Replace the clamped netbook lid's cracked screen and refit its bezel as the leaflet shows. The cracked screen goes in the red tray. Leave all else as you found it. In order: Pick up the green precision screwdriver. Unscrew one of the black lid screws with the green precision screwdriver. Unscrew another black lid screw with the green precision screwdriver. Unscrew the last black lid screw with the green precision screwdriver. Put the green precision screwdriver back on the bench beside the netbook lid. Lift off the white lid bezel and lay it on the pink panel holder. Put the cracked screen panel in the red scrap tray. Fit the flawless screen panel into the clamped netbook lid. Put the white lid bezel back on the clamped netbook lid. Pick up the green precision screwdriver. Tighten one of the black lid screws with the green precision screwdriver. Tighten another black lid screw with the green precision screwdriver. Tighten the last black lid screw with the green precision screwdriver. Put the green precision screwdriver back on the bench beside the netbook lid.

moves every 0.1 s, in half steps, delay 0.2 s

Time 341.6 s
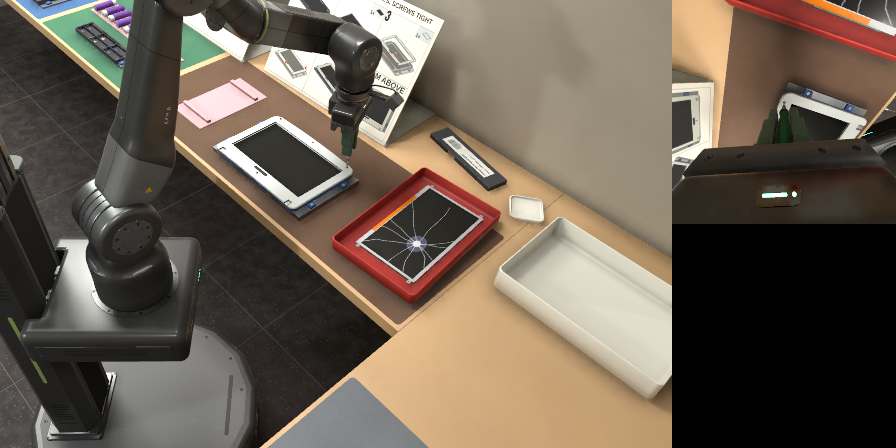C546 R512704502501600500485500401017e443596464

R499500499500386500500
R499500499500386500500
R499498499500386500500
R499498499500386500500
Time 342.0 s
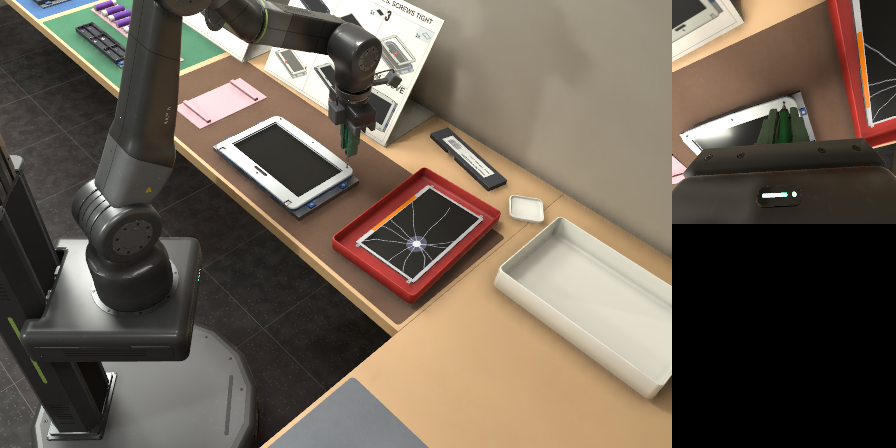C546 R512704502501600501567500425017e443596464

R499498499500386500500
R499498499501388499500
R499498499501388499500
R499500499500386500500
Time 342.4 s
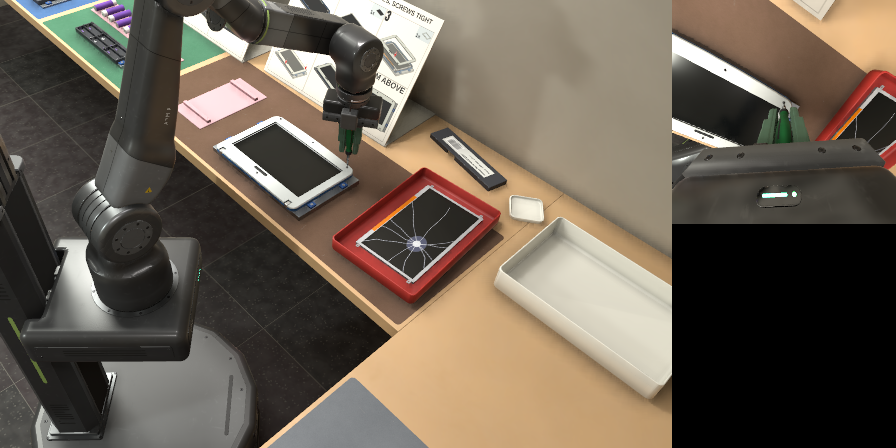C546 R512704502500600501600500504017e443596464

R499500499500386500500
R500498497501386499500
R500498497501386499500
R499498499499386499500
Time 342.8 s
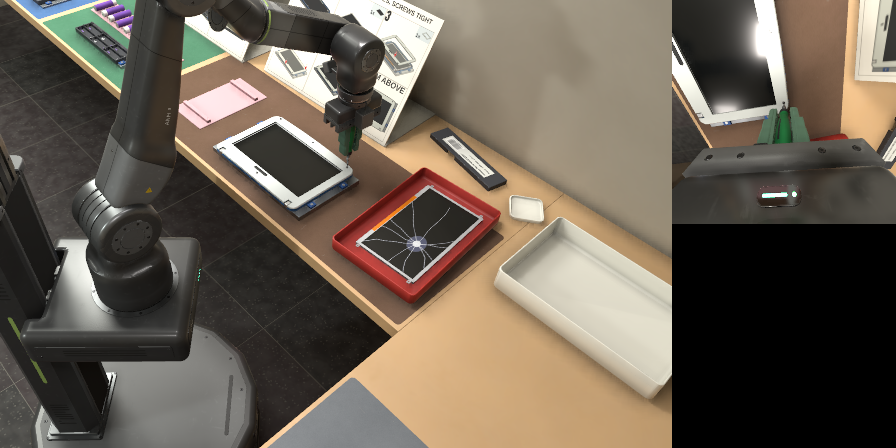C546 R512704502499600501569500572017e444596464

R499498499499386499500
R499500499501394499500
R499506499503428500500
R497512497500466500500
